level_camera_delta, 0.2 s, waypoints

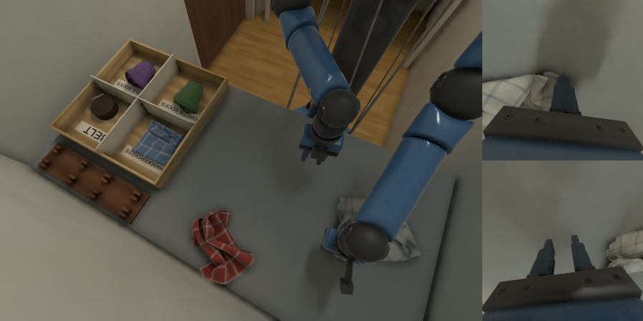R 172 635 263, -1 100 -5, 96 0 -28, 32. L 222 718 25, 3 100 -2, -91 3 40, 0. Base. Camera 731, -4 93 37, 100 4 0

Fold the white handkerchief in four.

R500500499 L497503503501500499516 B500500500
